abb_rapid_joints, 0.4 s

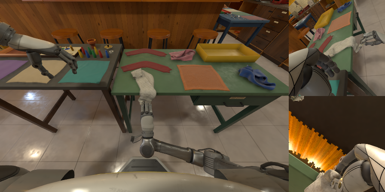R joints 13 21 -70 101 -105 -78 103, 459 -1 770, 100 0 -9, 9 0 100, 0, tips 19 50 131, 24 63 135, 6 61 134, -11 59 131. L joints 26 95 4 128 121 -72 -12, 461 343 999, 0 0 -100, -50 87 0, 69, tips 12 -8 134, 25 -94 135, 7 -93 135, -11 -94 131. Torso joints 550. Base. Head 0 50. Camera 130 2 1244, 64 0 -77, 0 -100 0
T_ROB_R: MoveAbsJ [13.4,20.8,-70.4,101.0,-105.2,-78.2,103.1], vmax, fine, tool0;
T_ROB_R: g_MoveTo 0.0;
T_ROB_R: Set_thumb [18.6,49.5,131.5];
T_ROB_R: Set_index [24.2,63.2,134.7];
T_ROB_R: Set_middle [6.3,61.4,133.7];
T_ROB_R: Set_ring [-11.0,59.2,131.1];
T_ROB_L: MoveAbsJ [25.7,95.4,4.2,127.7,121.0,-71.8,-12.1], vmax, fine, tool0;
T_ROB_L: g_MoveTo 69.2;
T_ROB_L: Set_thumb [11.6,-8.1,134.1];
T_ROB_L: Set_index [25.0,-93.7,135.5];
T_ROB_L: Set_middle [6.6,-93.4,135.4];
T_ROB_L: Set_ring [-11.5,-94.2,131.4];
Set_torso [549.7];
Set_base [0.0,0.0,0.0];
Set_head [-0.1,49.9];

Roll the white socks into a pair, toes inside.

T_ROB_R: MoveAbsJ [13.2,20.7,-70.2,101.1,-105.3,-78.0,103.1], vmax, fine, tool0;
T_ROB_R: Set_thumb [18.5,57.1,128.4];
T_ROB_R: Set_index [23.1,55.6,131.8];
T_ROB_R: Set_middle [6.2,59.8,133.1];
T_ROB_R: Set_ring [-11.0,60.0,131.1];
T_ROB_L: MoveAbsJ [18.3,94.1,4.8,130.5,116.3,-67.3,-13.3], vmax, fine, tool0;
T_ROB_L: g_MoveTo 69.3;
T_ROB_L: Set_thumb [11.4,-7.7,134.0];
T_ROB_L: Set_index [25.0,-94.1,135.5];
T_ROB_L: Set_middle [6.5,-93.3,135.5];
T_ROB_L: Set_ring [-11.4,-94.7,131.3];
Set_torso [593.4];
Set_base [-0.1,0.0,0.0];
